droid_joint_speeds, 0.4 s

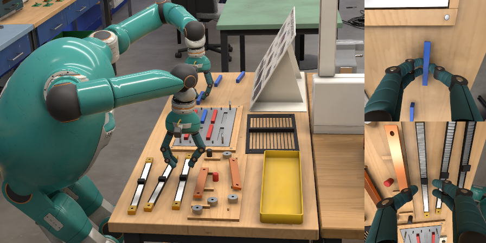R joints 118 107 -82 114 -71 92 37, 417 -394 61, -7 1 -100, -100 6 7, 28, tips 0 -24 145, 12 22 147, -12 22 147. L joints 114 84 -75 127 -81 85 -118, 431 219 22, 5 0 -100, -99 12 -5, 8, tips 0 14 146, 12 -11 147, -12 -11 147. Torso joints 362. Base. Camera 575 -1830 779, -10 92 -39, 100 8 -6

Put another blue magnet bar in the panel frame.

[0.00, 0.00, 0.00, 0.00, 0.00, 0.00, -0.01, 0.77, 0.000, 0.000, 0.000, 0.000, 0.000, 0.000, 0.000, 0.000, 0.000, 0.27, -0.14, 0.05, -0.18, 0.22, 0.19, 0.03, 1.00, 0.000, -0.021, -0.012, 0.000, 0.019, -0.009, 0.000, 0.022, -0.009, 0.001, 0.000, 0.000, 0.000]
